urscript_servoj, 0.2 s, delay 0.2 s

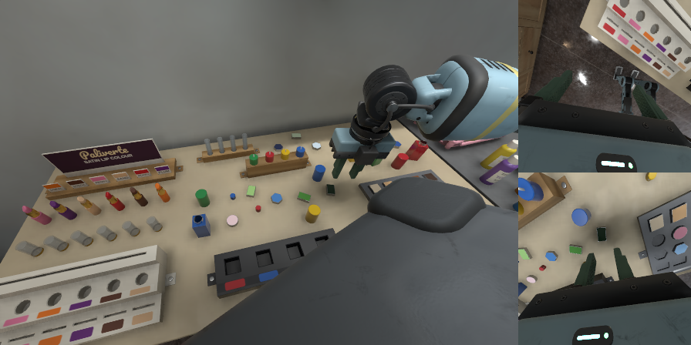R joints 121 89 -91 133 -90 89 77, 349 -389 883, 1 1 -100, -53 -85 -1, 33. L joints 25 102 19 135 -72 92 -132, 335 369 978, 0 0 -100, 0 -100 0, 110. Torso joints 363. Base. Head -32 50. Camera 195 -41 1260, 55 -34 -77, -53 -85 0
servoj([2.1108, 1.5543, -1.5957, 2.3297, -1.5785, 1.5502, 1.3362]) # right
rq_move(178) # right
servoj([0.4428, 1.7717, 0.3335, 2.3527, -1.2558, 1.6016, -2.3117]) # left
rq_move(0) # left
set_torso([0.363])
set_base([0.000, 0.000, 0.0000])
set_head([-0.5595, 0.8722])

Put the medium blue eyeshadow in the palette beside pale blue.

servoj([2.1040, 1.2210, -1.6250, 2.2555, -1.6026, 1.5244, 1.4507]) # right
servoj([0.4443, 1.7696, 0.3331, 2.3525, -1.2558, 1.6032, -2.3122]) # left
